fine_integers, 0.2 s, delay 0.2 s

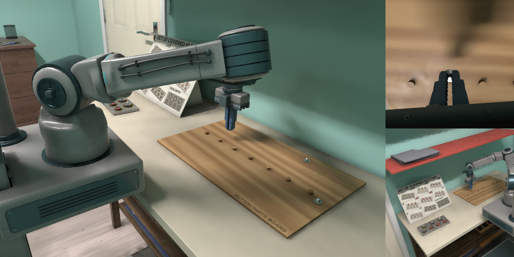R 553 10 62, 1 -1 -100, 13 -99 1, 6. Base. Camera -82 -683 484, 52 74 -43, 83 -56 2
55332,958,6156,31283,1969,75,627,0,0,0

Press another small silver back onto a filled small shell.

51389,11219,6132,31201,3454,-31,0,5,-3,-3
